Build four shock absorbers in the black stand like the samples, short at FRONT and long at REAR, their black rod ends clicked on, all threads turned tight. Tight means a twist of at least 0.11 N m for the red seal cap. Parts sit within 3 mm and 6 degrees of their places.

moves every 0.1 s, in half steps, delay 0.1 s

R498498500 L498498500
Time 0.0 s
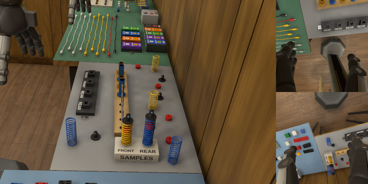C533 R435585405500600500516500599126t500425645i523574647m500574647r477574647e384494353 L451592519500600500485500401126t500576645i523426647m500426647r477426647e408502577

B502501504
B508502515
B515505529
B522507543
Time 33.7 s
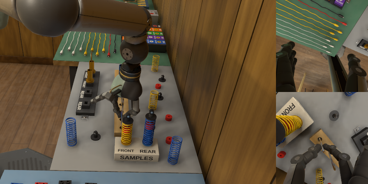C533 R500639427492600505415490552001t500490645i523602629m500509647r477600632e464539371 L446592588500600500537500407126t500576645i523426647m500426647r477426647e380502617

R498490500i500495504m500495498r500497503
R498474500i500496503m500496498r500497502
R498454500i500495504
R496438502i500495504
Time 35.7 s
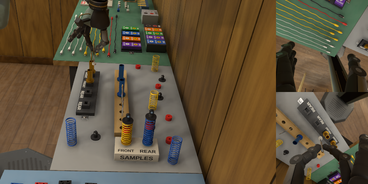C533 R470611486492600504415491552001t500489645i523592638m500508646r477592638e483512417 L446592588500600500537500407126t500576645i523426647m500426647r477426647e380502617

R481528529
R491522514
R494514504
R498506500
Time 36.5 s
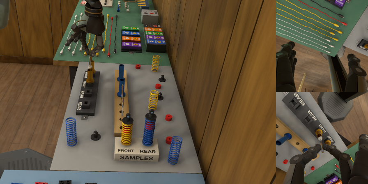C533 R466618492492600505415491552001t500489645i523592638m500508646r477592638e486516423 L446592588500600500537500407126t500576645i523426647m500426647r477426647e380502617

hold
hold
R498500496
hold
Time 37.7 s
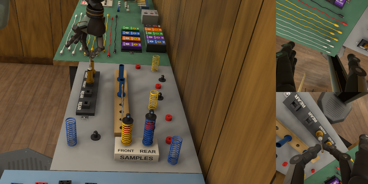C533 R467619491489599503415490552001t500489645i523592638m500508646r477592638e486516423 L446592588500600500537500407126t500576645i523426647m500426647r477426647e380502617

R498508498500500500500
R498508498
R498506500
hold
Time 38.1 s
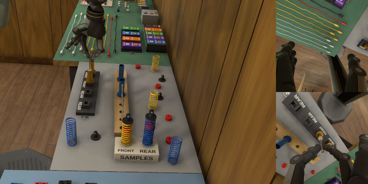C533 R467621491489599502415490552001t500489645i523592638m500508646r477592638e487518424 L446592588500600500537500407126t500576645i523426647m500426647r477426647e380502617

R498500498
hold
hold
R498508498
R498520498
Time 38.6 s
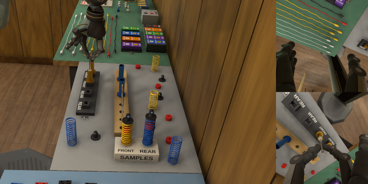C533 R467622491489599502415490552001t500489645i523592638m500508646r477592638e487518424 L446592588500600500537500407126t500576645i523426647m500426647r477426647e380502617

R500528498
R500530498498500500500e507514514
R498528498e507514514
R498524500500500500500e506514508
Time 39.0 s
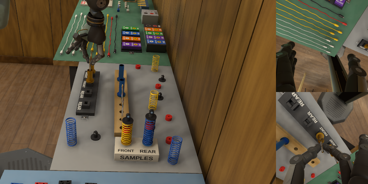C533 R467628491489599501415490552001t500489645i523592638m500508646r477592638e488522427 L446592588500600500537500407126t500576645i523426647m500426647r477426647e380502617

R498516498e504510504
R498510498
R498504498
hold
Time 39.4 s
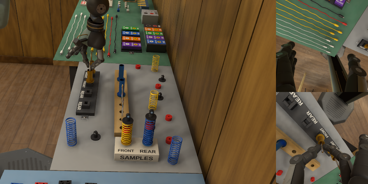C533 R467631491489599501415490552001t500489645i523592638m500508646r477592638e489523427 L446592588500600500537500407126t500576645i523426647m500426647r477426647e380502617

hold
R500500498m500497499
R500502498t500501500m500499500
Rt500499500m500501500
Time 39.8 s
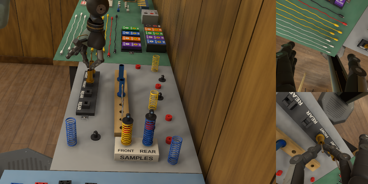C533 R467631491489599502415490552001t500490644i523592638m500508646r477592638e489524427 L446592588500600500537500407126t500576645i523426647m500426647r477426647e380502617

R498498498
Rt500495500i500505496m500506500r500505496
R498494498t500492500i500507494m500508500r500508494
R498480498t500489500i500508493m500511500r500508493
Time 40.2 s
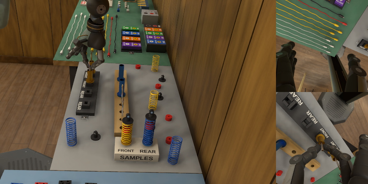C533 R467631491489599502415490552005t500488644i523594636m500510646r477594636e489523427 L446592588500600500537500407126t500576645i523426647m500426647r477426647e380502617

R500462498t500490500i500506495m500510500r500506495
R498454498i500504496r500504497
R498458498i500503498
R498474498r500501499
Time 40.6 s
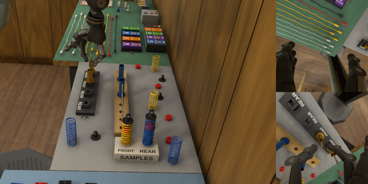C533 R467624491489599502415490552025t500478644i523601630m500521646r477602630e487519425 L446592588500600500537500407126t500576645i523426647m500426647r477426647e380502617

hold
Rr500502498
hold
hold
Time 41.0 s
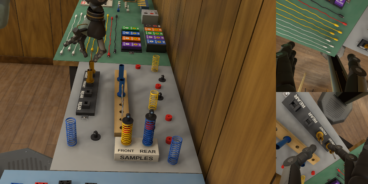C533 R467622491489599502415490552027t500477644i523603629m500522646r477600631e487518424 L446592588500600500537500407126t500576645i523426647m500426647r477426647e380502617

hold
hold
Rt500500501
Rt500493503i500496503m500507502r500499501
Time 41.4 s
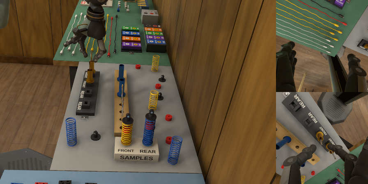C533 R467622491489599502415490552028t500477645i523603629m500522646r477601631e487518424 L446592588500600500537500407126t500576645i523426647m500426647r477426647e380502617

Rt500476506i500487510m500524505r500489508
Rt500462504i500479514m500539503r500483512
Rt500457499i500476514m500540499r500479513
Rm500531496r500482509
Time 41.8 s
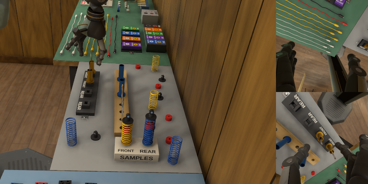C533 R467622491489599502415490552092t500446650i523584642m500556651r477586641e487518425 L446592588500600500537500407126t500576645i523426647m500426647r477426647e380502617

Rt500478495m500518496
Rt500489496
hold
R500498500t500499498i500497500m500500499r500497500
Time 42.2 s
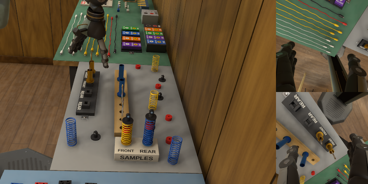C533 R467622491489599502415490552126t500427646i523575647m500573647r477575646e487518425 L446592588500600500537500407126t500576645i523426647m500426647r477426647e380502617

R508490508500494500500t500503499i500494500m500496500r500494501
R519480517500488500500t500507500i500491500m500492500r500491501
R534482533500482500500t500509500i500490500m500490500r500490500e495482532
R546488544500476498500t500510500i500490500m500489500r500489500
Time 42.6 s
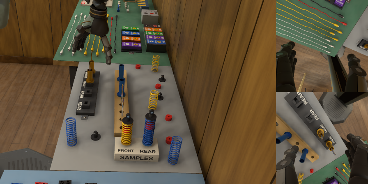C533 R471619495489599501412489546115t500432646i523565647m500565647r477565647e486516428 L446592588500600500537500407126t500576645i523426647m500426647r477426647e380502617

R554494550502470498500t500508499i500490499m500489499r500490499
R554500552502464498500t500507499i500490499m500489499r500490499
R554504550502460498500t500506500i500489500m500489500r500490500
R552506550502460496500t500507500i500489500m500490500r500489500
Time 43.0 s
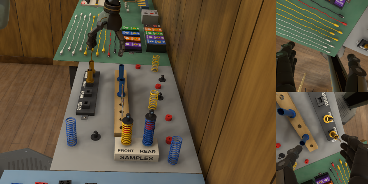C533 R483619506490599498403490521093t500441645i523553646m500552646r477553646e486515440 L446592588500600500537500407126t500576645i523426647m500426647r477426647e380502617

R552510550502458496500t500507500i500489500m500489500r500489500e491498568
R552514548502456496500t500509500i500488500m500488500r500488500e489500571
R554516548502454496500t500509500i500488500m500488500r500488500
R552520548504454498500t500510500i500489500m500490500r500489500
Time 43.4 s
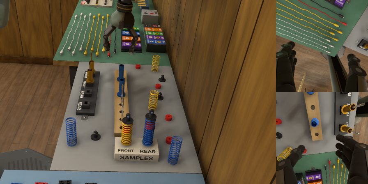C533 R494621516492600496401492493075t500448645i523541647m500541646r477541647e484514451 L446592588500600500537500407126t500576645i523426647m500426647r477426647e380502617

R550524546504454498500t500510500i500495500m500495500r500495500
R550528544504456498500t500510500i500496500m500496500r500496500
R548532544504458498500t500509500e491550562
R546538542504460498500t500506500i500499500m500499500r500499500e495566556
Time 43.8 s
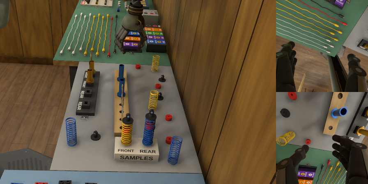C533 R506628528494600496410493457056t500459645i523533647m500533647r477533647e481522468 L446592588500600500537500407126t500576645i523426647m500426647r477426647e380502617

R540546536504464498500t500502500i500497500m500497500r500497500e492570552
R536552532502466498500t500501500i500499500m500499500r500499500e488576553
R525554523502472498500t500504500e490576543
R517550515502478498500t500503499i500499500m500499500r500499500e490568535
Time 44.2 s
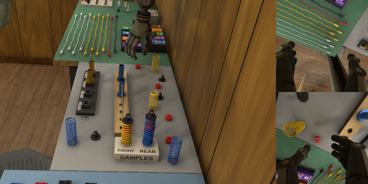C533 R514639535496600496423494436052t500462645i523531647m500531647r477532647e479537479 L446592588500600500537500407126t500576645i523426647m500426647r477426647e380502617

R508540506502486498500t500504499r500498500e493548522
R502526500502492498500i500501500m500501500r500501500e494534510
R500512498t500502500i500501500m500501500r500501500
R498504496500498500500
